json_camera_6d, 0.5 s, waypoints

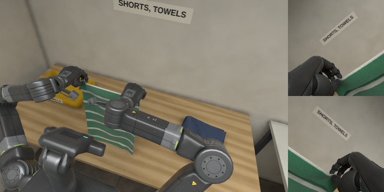R -46 6 779, 11 27 96, 31 -92 22, 0, tips 16 48 121, 26 59 125, 4 59 125, -13 53 122, -27 55 109. L -273 -61 825, 11 27 96, -32 92 -22, 0, tips 16 -47 121, 25 -59 126, 4 -58 125, -12 -52 122, -28 -54 109. Base. Camera 1010, 8 -72 -69
{"right": {"position": [-0.046, 0.006, 0.779], "rotation": [-0.943, -0.274, 0.188, 0.313, -0.924, 0.220], "gripper": 0.000, "thumb": [0.016, 0.048, 0.121], "index": [0.026, 0.059, 0.125], "middle": [0.004, 0.059, 0.125], "ring": [-0.013, 0.053, 0.122], "little": [-0.027, 0.055, 0.109]}, "left": {"position": [-0.273, -0.061, 0.825], "rotation": [0.941, 0.281, -0.188, -0.319, 0.922, -0.221], "gripper": 0.000, "thumb": [0.016, -0.047, 0.121], "index": [0.025, -0.059, 0.126], "middle": [0.004, -0.058, 0.125], "ring": [-0.012, -0.052, 0.122], "little": [-0.028, -0.054, 0.109]}, "base": [0.000, 0.000, 0.000]}

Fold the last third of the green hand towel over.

{"right": {"position": [-0.036, 0.008, 0.831], "rotation": [-0.943, -0.273, 0.190, 0.317, -0.912, 0.259], "gripper": 0.000, "thumb": [0.020, 0.075, 0.104], "index": [0.020, 0.038, 0.116], "middle": [0.005, 0.048, 0.120], "ring": [-0.013, 0.053, 0.122], "little": [-0.027, 0.055, 0.109]}, "left": {"position": [-0.264, -0.059, 0.876], "rotation": [0.941, 0.280, -0.187, -0.322, 0.912, -0.253], "gripper": 0.000, "thumb": [0.020, -0.074, 0.104], "index": [0.020, -0.038, 0.116], "middle": [0.005, -0.046, 0.120], "ring": [-0.012, -0.053, 0.122], "little": [-0.028, -0.054, 0.109]}, "base": [0.000, 0.000, 0.000]}
